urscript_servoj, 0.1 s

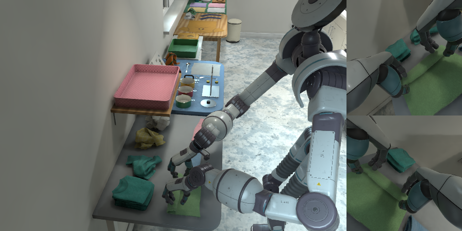R joints 49 7 -67 95 3 -82 58, 594 204 797, 0 -1 -100, 98 18 0, 27, tips 21 35 153, 30 82 154, 5 82 154. L joints 24 61 -34 110 36 -48 33, 589 367 794, 0 1 -100, -99 16 0, 26, tips 21 -35 153, 30 -81 154, 6 -81 154. Torso joints 535. Base. Camera 456 1285 1892, 13 -82 -56, -99 -15 -1
servoj([0.8519, 0.1297, -1.1685, 1.6636, 0.0587, -1.4354, 1.0183]) # right
rq_move(198) # right
set_thumb([0.021, 0.035, 0.153]) # right
set_index([0.030, 0.082, 0.154]) # right
set_middle([0.005, 0.082, 0.154]) # right
servoj([0.4232, 1.0699, -0.5948, 1.9143, 0.6237, -0.8418, 0.5793]) # left
rq_move(199) # left
set_thumb([0.021, -0.035, 0.153]) # left
set_index([0.030, -0.081, 0.154]) # left
set_middle([0.006, -0.081, 0.154]) # left
set_torso([0.535])
set_base([0.000, 0.000, 0.0000])

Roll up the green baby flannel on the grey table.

servoj([0.8693, 0.1143, -1.1354, 1.6308, 0.1333, -1.4492, 0.9840]) # right
rq_move(197) # right
set_thumb([0.022, 0.035, 0.153]) # right
set_middle([0.006, 0.082, 0.154]) # right
servoj([0.4908, 1.0529, -0.6212, 1.8829, 0.7033, -0.9140, 0.5263]) # left
rq_move(198) # left
set_thumb([0.021, -0.034, 0.153]) # left
set_middle([0.006, -0.082, 0.154]) # left
set_base([0.000, 0.000, -0.0001])
